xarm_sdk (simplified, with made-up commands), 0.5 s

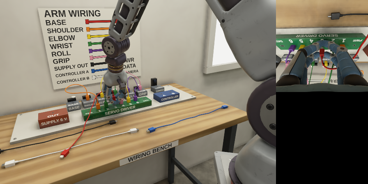R 773 -357 80, 20 -27 -94, 77 64 -3, 0, tips 18 -2 146, 18 6 148, -18 12 146, -18 -13 146. Camera 481 345 376, 24 -91 -34, -97 -24 -4
arm.set_servo_cartesian([772.7, -357.0, 80.2, -178.5, 19.7, 130.5])
arm.set_gripper_position(0)
arm.move_thumb(18.4, -2.4, 146.5)
arm.move_index(18.4, 6.5, 147.6)
arm.move_middle(-18.4, 11.9, 145.9)
arm.move_ring(-18.4, -13.1, 146.1)

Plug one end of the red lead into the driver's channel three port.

arm.set_servo_cartesian([774.1, -358.5, 79.3, -178.5, 19.9, 130.6])
arm.move_thumb(18.4, 28.1, 124.9)
arm.move_index(18.4, -37.6, 112.8)
arm.move_middle(-18.4, -29.2, 117.2)
arm.move_ring(-18.4, 28.3, 117.4)
